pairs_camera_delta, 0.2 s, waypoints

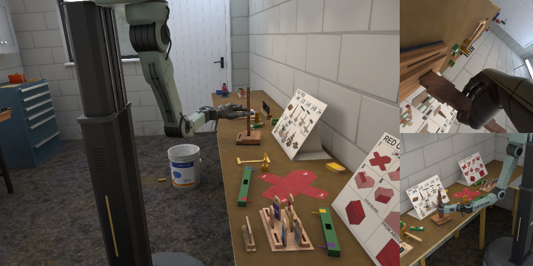R 268 -113 1653, 97 -1 -22, 21 -29 93, 35, tips 20 28 149, 31 82 150, 9 82 150, -14 52 67. Base. Camera 601, -6 -95 -32

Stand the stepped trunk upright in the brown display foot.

position x=-1 y=+11 z=+5 rotation rx=+0.7 ry=+0.4 rz=+0.1 grip=-14 thumb thumb_x=+3 thumb_y=+37 thumb_z=-12 index index_x=-3 index_y=-19 index_z=-6 middle middle_x=-1 middle_y=-16 middle_z=-6 ring ring_x=+0 ring_y=-1 ring_z=+1 | base forward=+0 left=+0 turn_left=+0.0
